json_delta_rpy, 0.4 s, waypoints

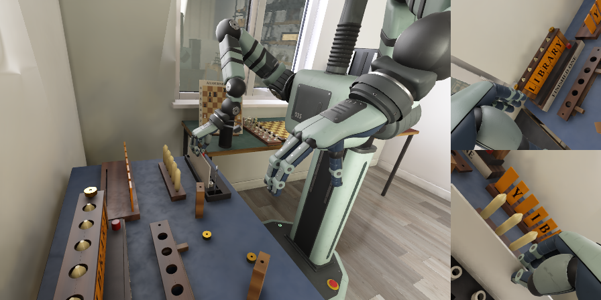R 441 -158 105, 10 1 -99, 99 -2 10, 0, tips 12 36 104, 19 46 105, 5 45 105, -9 37 46. L 474 356 309, 1 0 -100, -97 26 -1, 81, tips 13 10 103, 18 -89 104, 3 -89 105, -11 -90 102. Base. Camera 698 545 463, -42 -81 -41, -90 42 10

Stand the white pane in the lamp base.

{"right": {"position": {"x": 0.0, "y": 0.1, "z": -10.5}, "rotation": {"roll": 0.0, "pitch": -0.1, "yaw": 0.0}, "thumb": {"thumb_x": 6.5, "thumb_y": 39.0, "thumb_z": -28.0}, "index": {"index_x": -4.5, "index_y": -21.8, "index_z": -12.6}, "middle": {"middle_x": -1.9, "middle_y": -21.6, "middle_z": -14.5}, "ring": {"ring_x": 0.0, "ring_y": -0.5, "ring_z": 0.4}}, "left": {"position": {"x": -0.3, "y": -0.2, "z": 0.2}}, "base": {"forward": -0.2, "left": -0.1, "turn_left": 0.0}}
